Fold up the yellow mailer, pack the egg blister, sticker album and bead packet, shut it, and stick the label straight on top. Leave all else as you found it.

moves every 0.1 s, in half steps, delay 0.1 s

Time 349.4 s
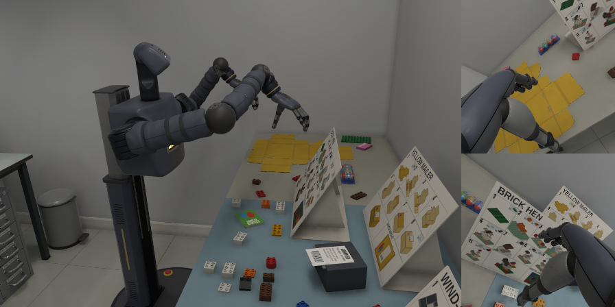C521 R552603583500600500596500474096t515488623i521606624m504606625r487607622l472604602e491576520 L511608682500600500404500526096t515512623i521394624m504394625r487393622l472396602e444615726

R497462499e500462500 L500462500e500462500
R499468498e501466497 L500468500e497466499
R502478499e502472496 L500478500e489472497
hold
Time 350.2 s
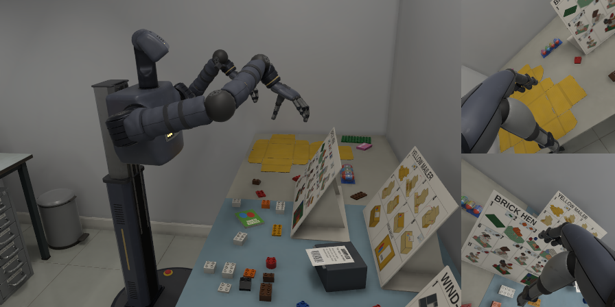C521 R552596583500600500596500474096t515488623i521606624m504606625r487607622l472604602e492567519 L511600682500600500404500526096t515512623i521394624m504394625r487393622l472396602e443605726

hold
L500500500
L502504499
L506508499498498501500e504506500
L508512497497496502500e506512499
L510516496497496502500e510514496
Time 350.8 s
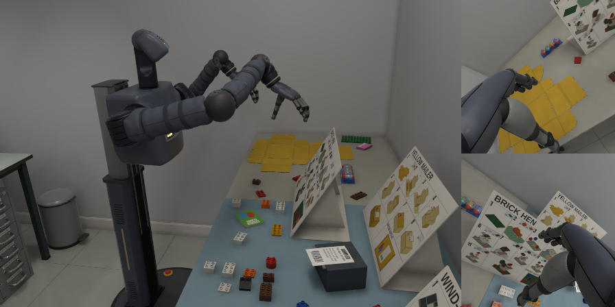C521 R552595583500600500596500474096t515488623i521606624m504606625r487607622l472604602e492567519 L512601682500600500403500526096t515512623i521394624m504394625r487393622l472396602e443606726

L511522495497494502500e507518496
L513526494497494502500e510520494
L515528493497494502500e507522493
L517532489497494502500e509526492
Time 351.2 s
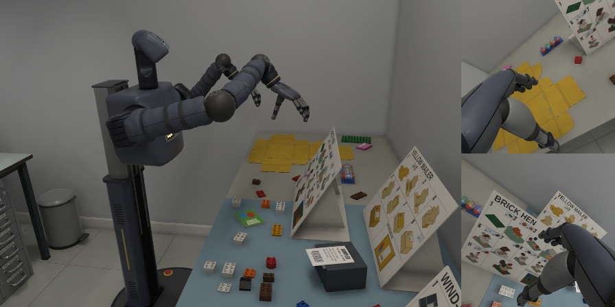C521 R552595583500600500596500473096t515488623i521606624m504606625r487607622l472604602e492567520 L514605681498600497402499522096t515512623i521394624m504394625r487393622l472396602e445609725

L519536486495494503500e517528489
L522538479495496503500e521530489
L525538475495496503500e523530488
L524540471495496503500e526532484
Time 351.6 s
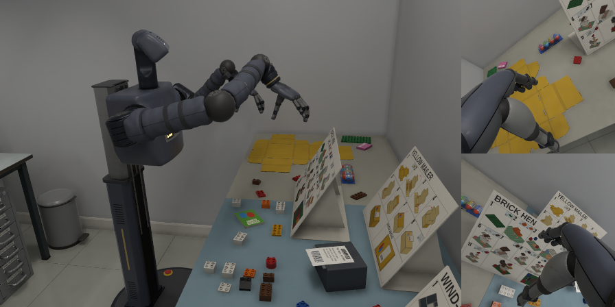C521 R552595583500600500596500474096t515488623i521606624m504606625r487607622l472604602e492567519 L518613678495600493402497518096t515512623i521394624m504394625r487393622l472396602e448615723

L523540465e527534483
L524538459496498500500e531532481
L525536454496500500500e535530481
L525536449e538530479
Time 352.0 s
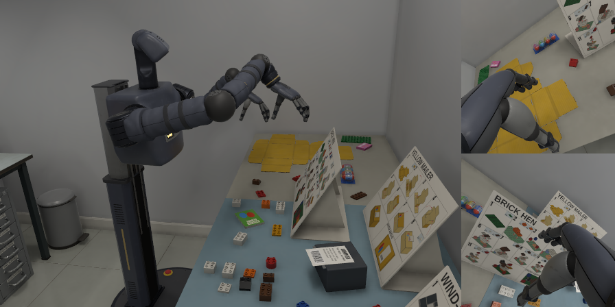C521 R552595583500600500596500474096t515488623i521606624m504606625r487607622l472604602e492567519 L524622670494599490401495516096t515512623i521394624m504394625r487393622l472396602e454622720

L525534445497502499500e539528476
L524530440499504498500e541524475
L522526437500504496500e543522474
L518522435500506496500e544520473
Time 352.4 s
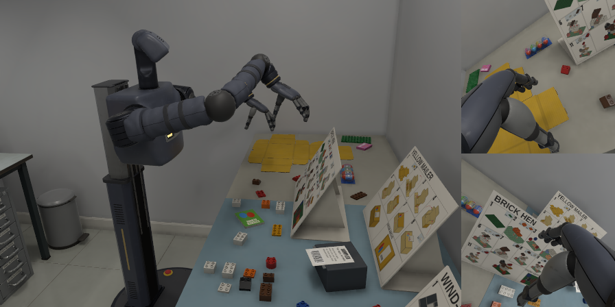C521 R552595583500600500596500473096t515488623i521606624m504606625r487607622l472604602e492567519 L529629658493599489402495518096t515512623i521394624m504394625r487393622l472396602e463627715

L516518434500506496500e545516474
L516516434501506494500e545512474
L514512435503508493500e545508474
L510508437502508492500e541506475
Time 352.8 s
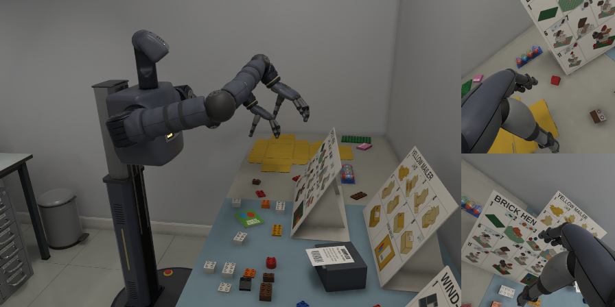C521 R552595583500600500596500473096t515488623i521606624m504606625r487607622l472604602e492567520 L533633644496599490403498522096t515512623i521394624m504394625r487393622l472396602e473630709

L505508440502508492500e537504477
L503506444502508492500e536500478
L503502448504508491500e534496479
L502502454502508492500e531494481
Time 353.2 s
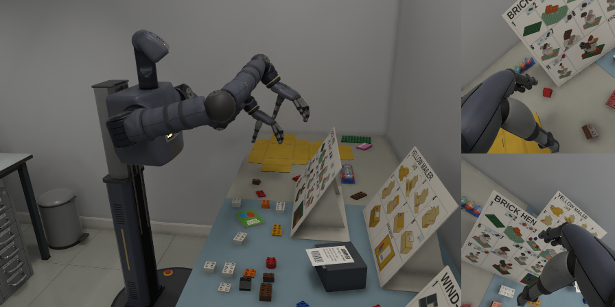C521 R552595583500600500596500473096t515488623i521606624m504606625r487607622l472604602e492567520 L535635631501600493404503528096t515512623i521394624m504394625r487393622l472396602e482631704

L501502460503506493500e527494483
L500502465503506493500e526494484
L500500469503506493500e521492489
L500500477501504494500e517492489
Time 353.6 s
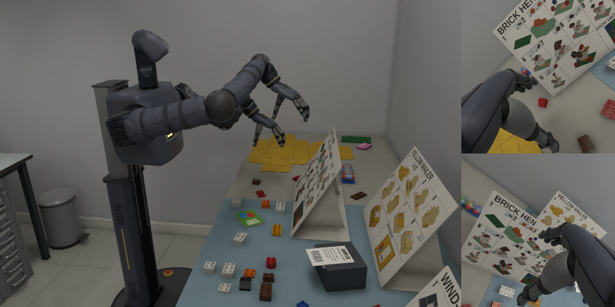C521 R552595583500600500596500474096t515488623i521606624m504606625r487607622l472604602e492567519 L535635622506600495406508533096t515512623i521394624m504394625r487393622l472396602e488629700

L500498481501504494500e512494493
L499500487e509498495
L499500491e505498497
Le502500499
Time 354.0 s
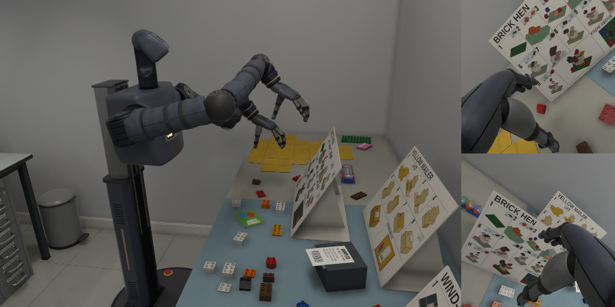C521 R552595583500600500596500474096t515488623i521606624m504606625r487607622l472604602e492567519 L535635618510599496407510536096t515512623i521394624m504394625r487393622l472396602e491628698

hold
hold
hold
L496536500499500494500
L493572500497500488500
